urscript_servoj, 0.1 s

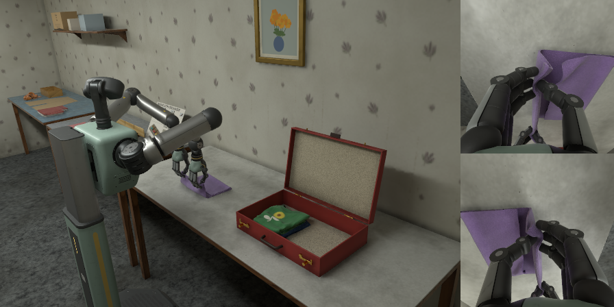R joints 111 19 -119 109 -62 11 3, 480 -62 81, 2 3 -100, -100 8 -1, 6, tips 0 -9 143, 23 7 145, 0 15 147, -23 7 145. L joints 114 26 -124 111 -58 11 -13, 495 120 82, 2 -5 -100, 100 -9 2, 3, tips 0 8 143, 23 -7 145, 0 -12 147, -23 -7 145. Torso joints 687. Base. Camera -530 -1569 949, 59 72 -36, 76 -65 -6
servoj([1.9340, 0.3231, -2.0693, 1.9011, -1.0745, 0.1889, 0.0518]) # right
rq_move(242) # right
set_thumb([0.000, -0.009, 0.143]) # right
set_index([0.023, 0.007, 0.145]) # right
set_middle([0.000, 0.015, 0.147]) # right
set_ring([-0.023, 0.007, 0.145]) # right
servoj([1.9907, 0.4543, -2.1683, 1.9297, -1.0179, 0.1995, -0.2297]) # left
rq_move(249) # left
set_thumb([0.000, 0.008, 0.143]) # left
set_index([0.023, -0.007, 0.145]) # left
set_middle([0.000, -0.012, 0.147]) # left
set_ring([-0.023, -0.007, 0.145]) # left
set_torso([0.687])
set_base([0.000, 0.000, 0.0000])

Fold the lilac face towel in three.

servoj([1.9373, 0.3172, -2.0716, 1.8087, -1.0833, 0.2633, -0.0237]) # right
rq_move(255) # right
set_thumb([0.000, -0.005, 0.141]) # right
set_index([0.023, 0.007, 0.144]) # right
set_middle([0.000, 0.007, 0.145]) # right
set_ring([-0.023, 0.006, 0.144]) # right
servoj([1.9885, 0.4144, -2.1658, 1.8161, -1.0415, 0.2923, -0.2910]) # left
rq_move(255) # left
set_thumb([0.000, 0.003, 0.140]) # left
set_index([0.023, -0.006, 0.144]) # left
set_middle([0.000, -0.005, 0.144]) # left
set_ring([-0.023, -0.006, 0.145]) # left
